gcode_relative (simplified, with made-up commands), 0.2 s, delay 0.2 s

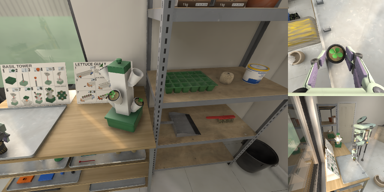R 741 528 865, 24 44 -87, 88 -48 0, 56. Base. Head -18 36. Camera 239 -27 1362, 77 -25 -59, -31 -95 0

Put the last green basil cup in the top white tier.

G91 G1 X-3.5 Y-17.2 Z38.0 A0.6 B0.1 C-2.5 S54.7
